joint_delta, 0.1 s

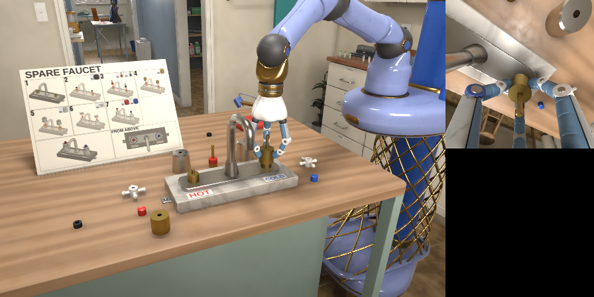R joints -3 62 33 58 -32 67 -149, 644 190 925, 1 0 -100, -100 -5 -1, 32, tips 0 -24 146, 22 12 146, -21 12 146. Torso joints 579. Base. Camera 1047 881 1290, -34 -84 -41, -93 38 -1

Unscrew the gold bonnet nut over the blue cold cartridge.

R499498495503504497522487t500499500i500500500 B500500500
